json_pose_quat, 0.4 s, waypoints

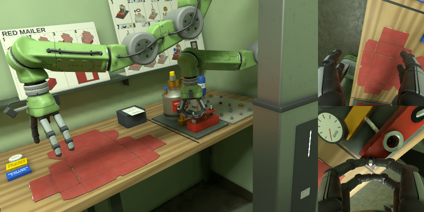R 201 213 72, 0 0 -100, -56 -83 0, 15, tips 19 -16 131, 18 15 131, -18 7 130, -18 -6 130. L 73 764 179, 0 0 -100, 92 40 0, 126, tips 18 74 147, 18 -74 147, -18 -74 147, -18 74 147. Base. Camera -633 701 458, 88 -35 -31, -41 -91 -12
{"right": {"position": [0.201, 0.213, 0.072], "rotation": [0.001, -0.956, 0.294, -0.002], "gripper": 0.015, "thumb": [0.019, -0.016, 0.131], "index": [0.018, 0.015, 0.131], "middle": [-0.018, 0.007, 0.130], "ring": [-0.018, -0.006, 0.130]}, "left": {"position": [0.073, 0.764, 0.179], "rotation": [0.000, 0.549, 0.836, -0.001], "gripper": 0.126, "thumb": [0.018, 0.074, 0.147], "index": [0.018, -0.074, 0.147], "middle": [-0.018, -0.074, 0.147], "ring": [-0.018, 0.074, 0.147]}, "base": [0.000, 0.000, 0.000]}

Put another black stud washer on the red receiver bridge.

{"right": {"position": [0.201, 0.213, 0.068], "gripper": 0.001, "thumb": [0.019, -0.012, 0.129], "index": [0.018, 0.008, 0.128], "middle": [-0.018, 0.003, 0.128], "ring": [-0.018, -0.001, 0.128]}}
